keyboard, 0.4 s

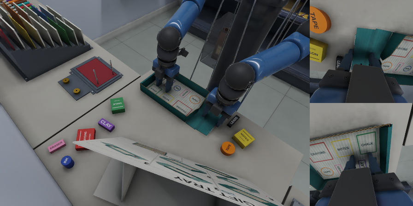R 59 570 526, 0 100 0, -74 0 67, 40. L 236 570 371, -4 100 3, -75 -5 66, 50. Base. Camera 1384, 3 79 61, 100 -4 0

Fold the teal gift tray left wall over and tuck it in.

L> a3 r13 w3 x1
